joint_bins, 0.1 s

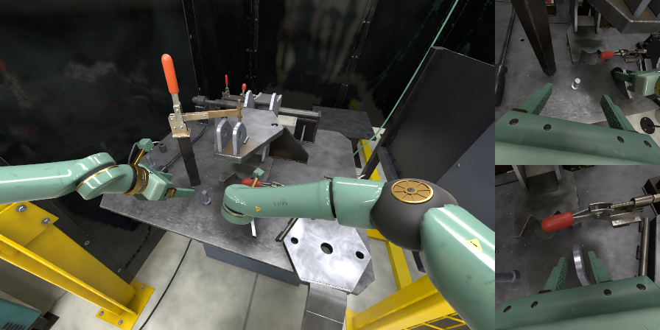R joints 94 -14 -118 72 -153 79 81, 546 124 61, 62 3 -78, 5 -100 1, 40. L joints 114 89 -124 132 -144 44 31, 470 327 162, 65 -24 -72, -35 -94 0, 91. Torso joints 272. Base. Head 17 41. Camera 174 25 565, 72 22 -66, 30 -95 0

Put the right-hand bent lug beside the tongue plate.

128 128 128 128 128 128 128 0 128 128 128 128 128 128 128 210 128 128 128 128 128 128
